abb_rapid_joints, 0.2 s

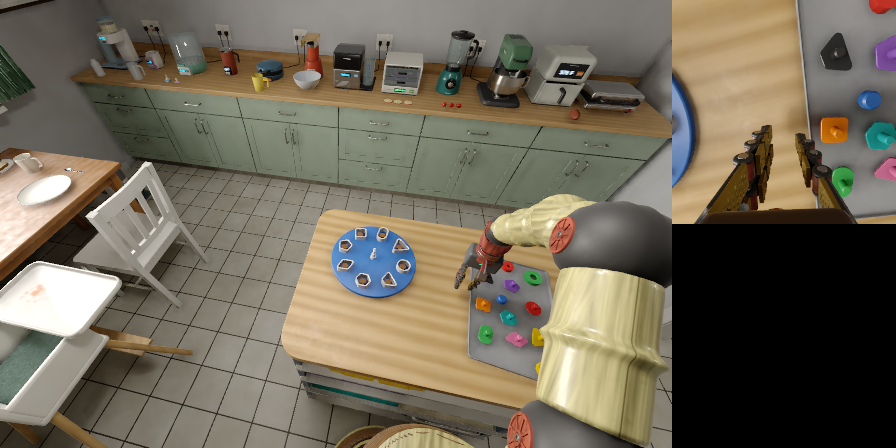R joints 4 25 28 87 1 39 1, 633 -38 89, 1 1 -100, -9 -100 -1, 30. Torso joints 307. Base. Camera 53 217 916, 62 22 -75, 33 -94 0
MoveAbsJ [3.9,25.1,28.2,87.0,0.8,38.8,0.7], vmax, fine, tool0;
g_MoveTo 29.7;
Set_torso [306.6];
Set_base [0.0,0.0,0.0];

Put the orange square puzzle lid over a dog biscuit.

MoveAbsJ [8.7,25.2,28.5,87.1,0.5,38.7,5.3], vmax, fine, tool0;
Set_base [0.1,0.3,0.0];
